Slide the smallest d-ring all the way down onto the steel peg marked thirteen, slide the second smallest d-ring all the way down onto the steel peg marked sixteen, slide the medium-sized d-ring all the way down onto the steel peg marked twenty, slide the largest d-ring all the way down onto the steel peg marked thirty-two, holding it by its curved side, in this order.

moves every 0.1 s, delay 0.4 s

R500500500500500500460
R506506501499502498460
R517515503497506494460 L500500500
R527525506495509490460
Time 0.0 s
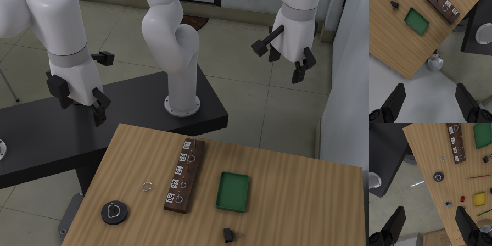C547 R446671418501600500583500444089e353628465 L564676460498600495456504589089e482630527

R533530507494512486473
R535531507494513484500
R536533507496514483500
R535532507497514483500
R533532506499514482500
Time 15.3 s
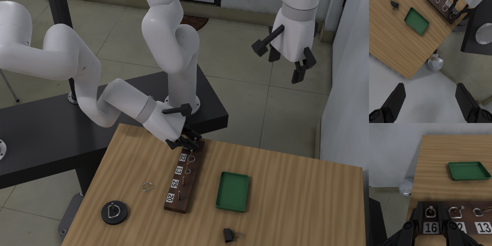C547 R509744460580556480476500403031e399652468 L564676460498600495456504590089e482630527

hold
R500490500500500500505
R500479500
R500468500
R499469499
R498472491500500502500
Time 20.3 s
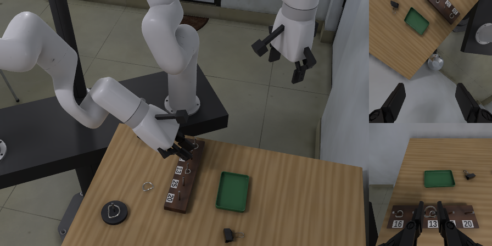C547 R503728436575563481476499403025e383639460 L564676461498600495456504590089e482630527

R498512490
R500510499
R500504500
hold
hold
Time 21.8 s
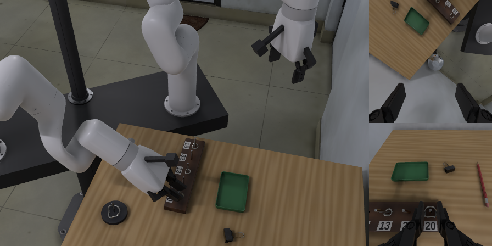C547 R498741413576563482477500403025e384646439 L564676460498600495456504590089e482630527

hold
R500500500500500500510
R500500500500500500506
hold
hold
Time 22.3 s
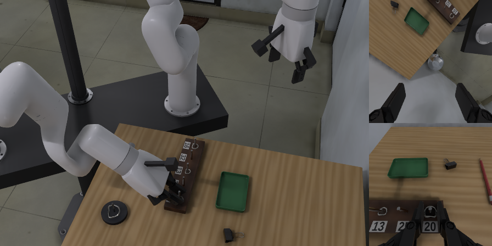C547 R497744413576563482476500403025e385648438 L564676460498600495456504590089e482630527

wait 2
R500489500
R500479500
R501468500500500500500
R499471501501501501500
R497476500500505500500
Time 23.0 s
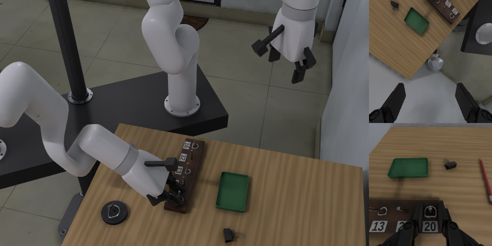C547 R497744413576563482476500403031e385648438 L564676460498600495456504590089e482630527

R494485501499509499500
R488492504498514499500
R481491503497519498500e505492539
R474491506497521498500
R469493506497522498500
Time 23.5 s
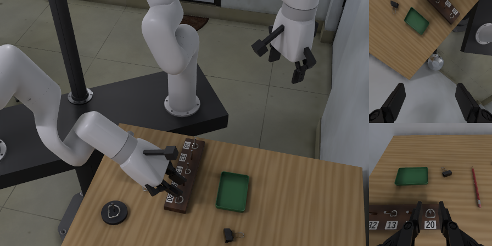C547 R497732413575563480474500403031e380642444 L564676460498600495456504590089e482630527

R465496506497523498500
R463499506497523498500
R460502508497523498500
R459503507496523499500
R460506507497523499500
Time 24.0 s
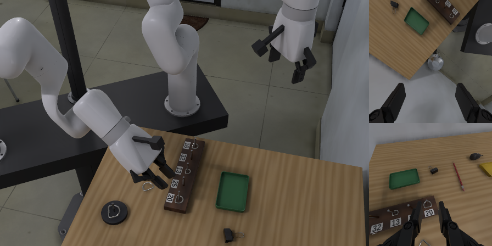C547 R488728416569559458449499414031e381638459 L564676460498600495456504590089e482630527

R462507508497523499500
R463510507497523498500
R466511507497522498500
R472512506497519499500
R480510504497516499500
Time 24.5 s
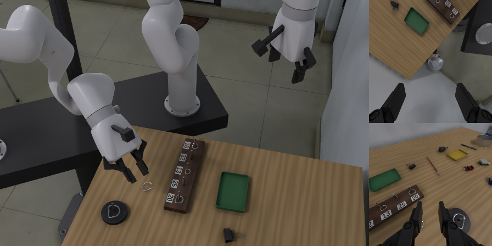C547 R470728419552555434422499438031e383638467 L564676461498600495456504590089e482630527

R488507503498510500500
R495504501499505500500
hold
R500501500
hold
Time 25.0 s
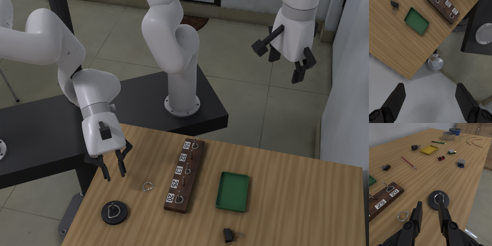C547 R455732422530551419406500465031e391644471 L564676461498600495456504590089e482630527

R500500500500500500479
hold
hold
hold
hold
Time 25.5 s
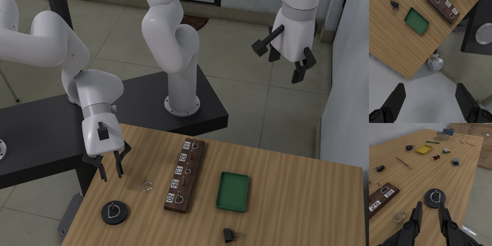C547 R454733422526550418405500470031e393645471 L564676460498600495456504590089e482630527

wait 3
R504510488
R508519477
R508525469
R509522473500500500500
R506519480
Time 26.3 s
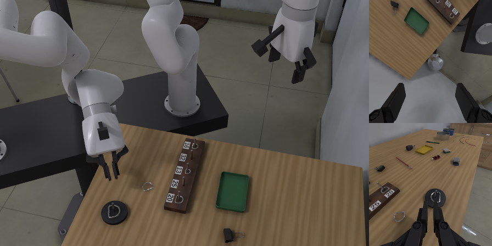C547 R454733422527550418405500469010e393645471 L564676460498600495456504590089e482630527

R504515485
R501512492
R500509496
hold
hold
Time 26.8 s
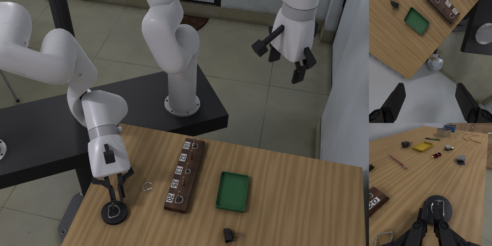C547 R458743410526550417405500470010e399651467 L564676460498600495456504590089e482630527

hold
hold
R500501501500500500490
hold
R500501500
hold
